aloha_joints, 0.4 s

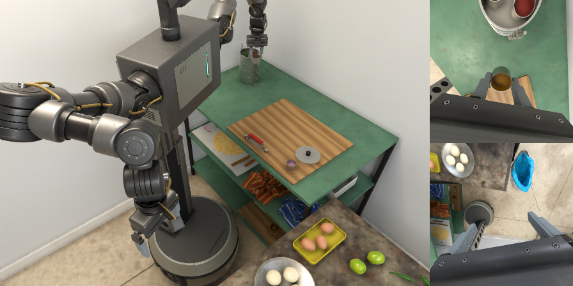R joints -11 123 9 117 -71 27 128, 372 -516 464, 0 0 -100, 0 -100 0, 110. L joints 26 122 -101 106 -17 13 23, 40 706 253, 0 0 -100, 84 54 0, 43. Torso joints 925. Base. Camera 722 -780 1163, -40 60 -70, 85 52 -4
[0.452, 2.130, -1.756, 1.850, -0.302, 0.235, 0.397, 0.39, -0.184, 2.154, 0.166, 2.046, -1.241, 0.479, 2.231, 1.00, 0.925, 0.000, 0.000, 0.000]

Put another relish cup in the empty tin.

[0.479, 2.112, -1.917, 1.511, -0.207, 0.536, 0.188, 0.34, -0.183, 2.155, 0.167, 2.049, -1.241, 0.479, 2.234, 1.00, 0.925, 0.000, 0.000, 0.000]
